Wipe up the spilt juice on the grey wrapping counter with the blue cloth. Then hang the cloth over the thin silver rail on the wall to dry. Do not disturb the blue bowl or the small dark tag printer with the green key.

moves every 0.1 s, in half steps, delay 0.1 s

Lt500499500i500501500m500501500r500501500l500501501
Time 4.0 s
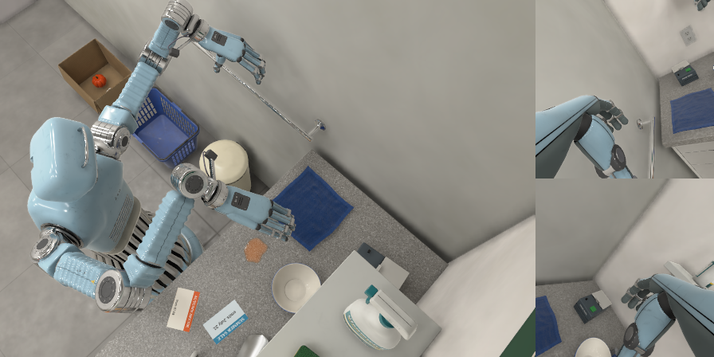C567 R492763332500600500597500474108t516523626i525655627m507655627r489656622l472656603e415745283 L472770448500600500403500526108t516477626i525345627m506345627r489344622l472344603e402787477

R498500499 L504512486t500498501i500502501r500502500
L512532470500498500500t500492502i500506502m500503501r500505500l500503502
L521550454500494500500t500498500i500501500m500501500
L526560441500494500500t500493501i500505502m500503501r500504500l500502501
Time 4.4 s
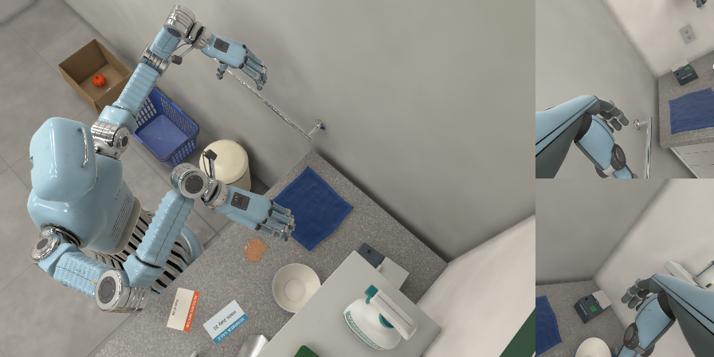C567 R492763332500600500597500474108t516523626i525655627m507655627r489656622l472656603e415745283 L474775443500600500403500525108t516472628i525349629m506347628r489348622l472347605e402789477

L526566435500494500500t500497501i500503499m500504500r500504500l500502501
L528570433500494500500i500504499m500505500r500504500l500503501
L528570433498494499500t500498500m500504499r500505500l500505500
L528570433499494498500t500495498i500503499m500504499r500505500l500504500
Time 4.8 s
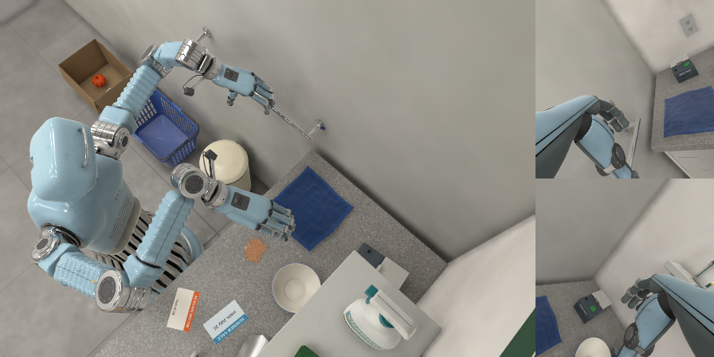C567 R492763332500600500597500474108t516523626i525655627m507655627r489656622l472656603e415745283 L480790429500600501402499520101t516469629i525353628m506351628r489353622l472351607e402792477

L528570433499494498500i500504500m500505500r500505500l500504499
L528570433498494499500i500505500m500505500r500505500l500504500
L528568433498494499500t500495500i500505500m500505500r500505500l500504500
L528568433499494498500t500497498i500505500m500505500r500505500l500504500
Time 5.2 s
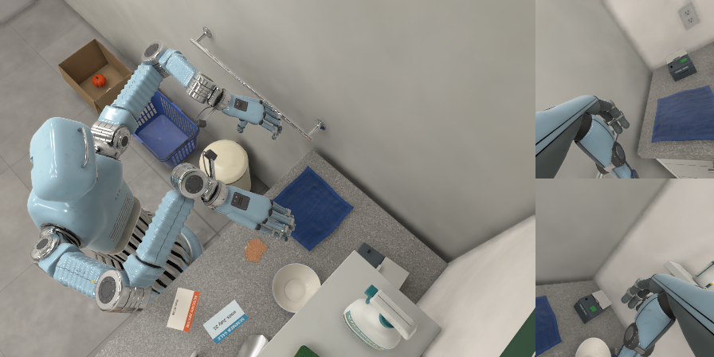C567 R492763332500600500597500474108t516523626i525655627m507655627r489656622l472656603e415745283 L486806414499600500401499515093t516466629i525358628m506357627r489360622l472357607e405789476

L530570436499494498500t500491499i500505500m500505500r500505500l500504500e555516471
L530570434498494499500t500495500i500505500m500505500r500505500l500504500
L531570432500496500500t500495500i500505500m500505500r500505500l500504500
L529568431501496498500t500495500i500505500m500505500r500505500l500504499
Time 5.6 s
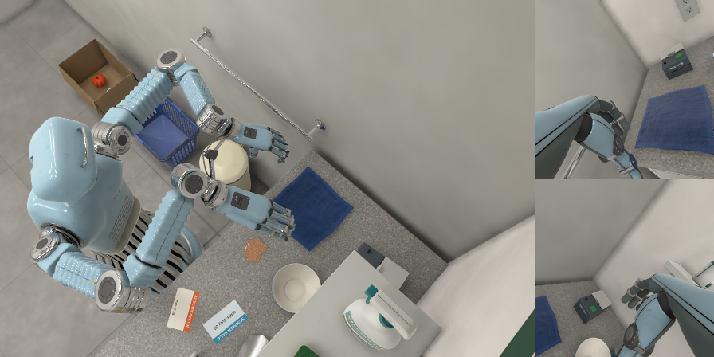C567 R492763332500600500597500474108t516523626i525655627m507655627r489656622l472656603e415744283 L493821400499600500401499510076t516457628i525364627m506364627r489366622l472363607e416792470

L529568431501494498500t500495500i500505500m500505500r500505500l500504499
L529570431501494498500t500495500i500505500m500505500r500505500l500504500
L528570433499494498500t500495500i500505500m500505500r500505500l500505500
L528568435498494499500t500495500i500505500m500505500r500505500l500505500
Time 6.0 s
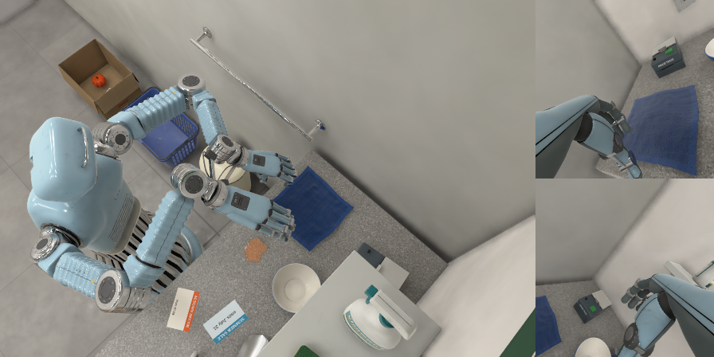C567 R492763332500600500597500474108t516523626i525655627m507655627r489656622l472656603e415744283 L499837385500600500400500506063t517450628i525371627m506370627r489372622l472368606e430807457

L526562443500494500500t500495500i500505500m500505500l500505500
L521550452i500505500m500505500
L513532468501498498500t500495500m500502500
L505512489t500488500i500508500m500504500
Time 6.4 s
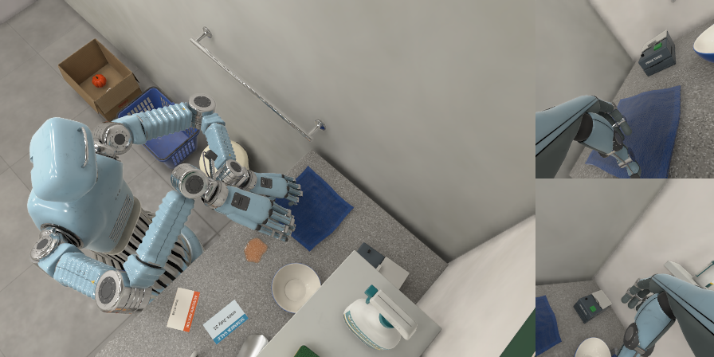C567 R492763332500600500597500474108t516523626i525655627m507655627r489656622l472656603e415744283 L504849373499600500400499503052t517445628i525377627m506376627r489376622l472374606e436818444

Lt500497500i500503500m500502500
L499500502t499504500i500499500m500501500
hold
L500502500
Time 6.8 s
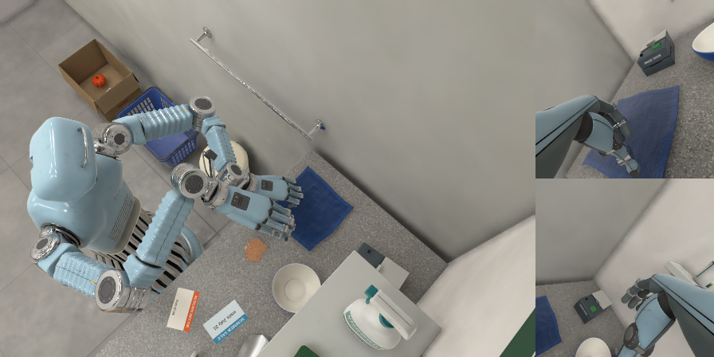C567 R492763332500600500597500474108t516523626i525655627m507655627r489656622l472656603e415744283 L505850373500600500400500503047t516442628i525380627m506378627r489376622l472374606e436819442

L500516500i500499500
L499534498
L499536498
L498530499
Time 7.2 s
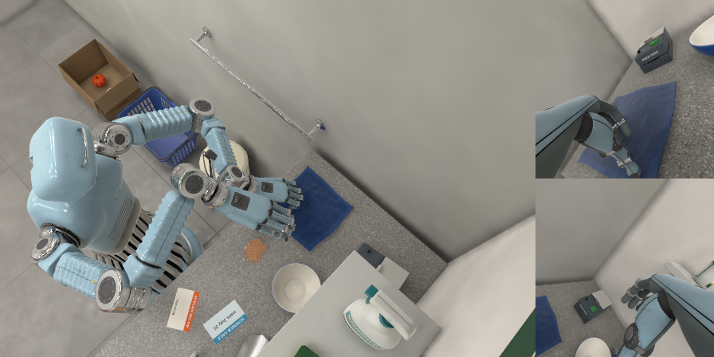C567 R492763332500600500597500474108t516523626i525655627m507655627r489656622l472656603e415745283 L505855372500600500400500503050t516444628i525378627m506378627r489376622l472374606e436821442

L498526499
L498524499
L500514500
hold
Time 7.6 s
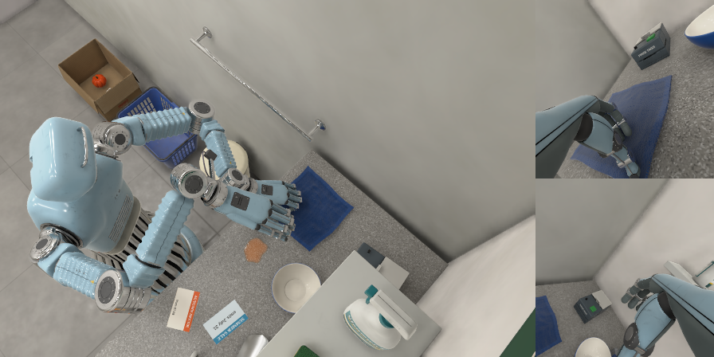C567 R492763332500600500597500474108t516523626i525655627m507655627r489656622l472656603e415744283 L505859372501600500400501503050t515445628i525378627m506378627r489376622l472374606e434824442

hold
Lt501499499
Lt501496499i500502500m501502500r500503500l500503500
L498508501t501493500i500506500m500503500r500508500l500508500
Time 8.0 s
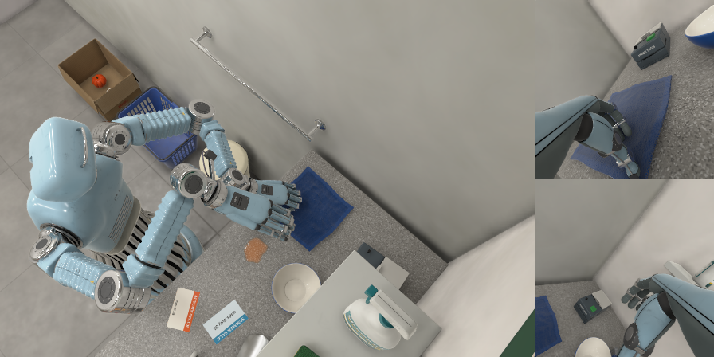C567 R492763332500600500597500474108t516523626i525655627m507655627r489656622l472656603e415745283 L505859372500600500400500503049t516444627i525379627m506378627r489377622l472374606e434824442

L498504501t501485499i499513499m500507500r500508500l500508500
Lt501476497i499518498m500511499r500507500l500507500
L500504500i499514498m500510499r500506500l500506500
Lt501486496i500511499m500510499r500510500l500509500
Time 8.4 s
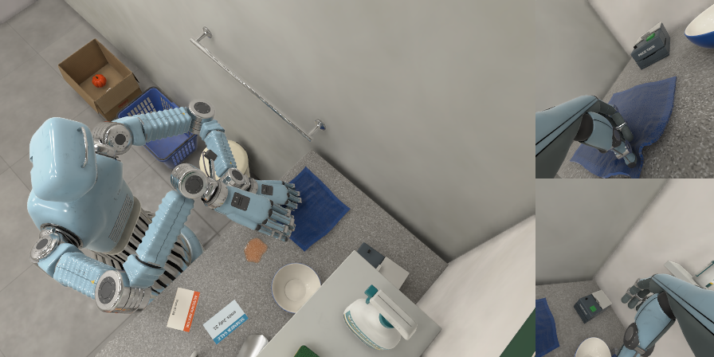C567 R492763332500600500597500474108t516523626i525655627m507655627r489656622l472656603e415745283 L505860372500600500400500503017t517424626i524394626m507388626r489386622l472384606e434824442

Lt500498499i500503500m500505500r500506500l500505500
Lt500509501i501494501m500498501r500499500l500499500
Lt499516503i501489502m500492502r500493500l500493500
Li501488502m500492502
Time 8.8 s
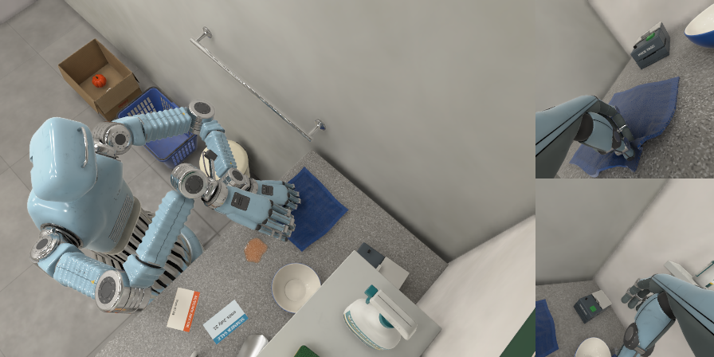C567 R492763332500600500597500474108t516523626i525655627m507655627r489656622l472656603e415744283 L505860372500600500400500503011t517421626i524395626m506392626r489391622l472388606e434824442

Lt500512500i501491501m500494501r500496500
Lt501506499i500494501m500496501
Lt501503498m500497500
Lt501497498
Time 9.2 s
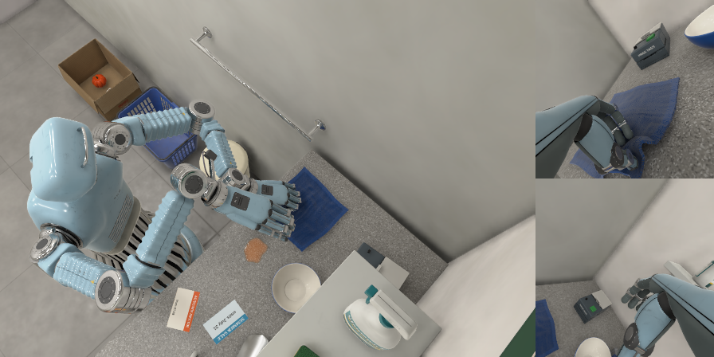C567 R492763332500600500597500474108t516523626i525655627m507655627r489656622l472656603e415745283 L505859372500600500400500503034t517435626i525384627m506385627r489385622l472383606e434824442

Lt500501499m500499500
Lt499500501i500499500
Lt499502502i500500501
Lt499501502m500501500
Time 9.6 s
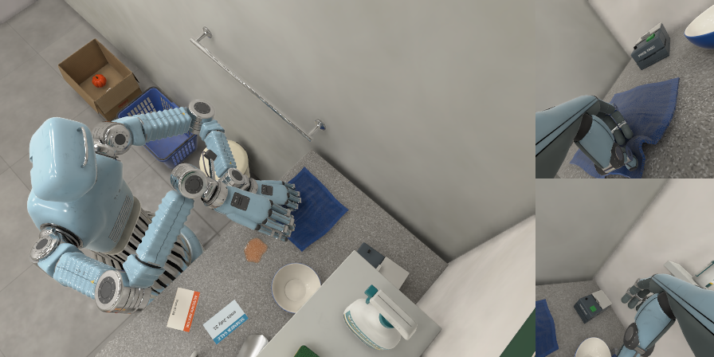C567 R492763332500600500597500474108t516523626i525655627m507655627r489656622l472656603e415745283 L505859372501600500400501503035t517435626i525384627m506384627r489385622l472383606e434824442

Lt500500499i500500501m500501501
Lt500499497i500501499m500502500
L498504501
Lt500498500i500502500m500502500r500506500l500505500
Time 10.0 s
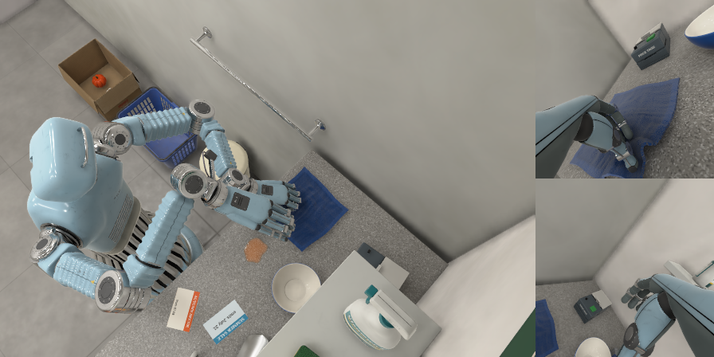C567 R492763332500600500597500474108t516523626i525655627m507655627r489656622l472656603e415745283 L505859372501600500400501503032t516433626i525385627m506385627r489385622l472383606e434824442

Lt500498500i500505500m500503500l500506500
Lt500497500i500506500m500503500r500505500
Lt500491499i499508499m500505499r500503500l500503500
Lt500490498i499508499m500505499r500503500l500503500
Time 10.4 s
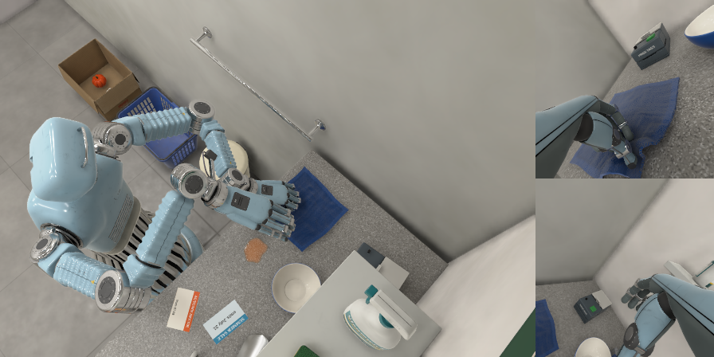C567 R492763332500600500597500474108t516523626i525655627m507655627r489656622l472656603e415745283 L505859372501600500400501503024t517429626i525390627m506389627r489391622l472389606e434824442

Lt501487497i499509498m500506499r500504500l500503500
Lt501489498i500507499m500506500l500503500
Lt501488495i500509498m500506499r500503500l500503500
Lt501490493i499508499m500505500r500503500
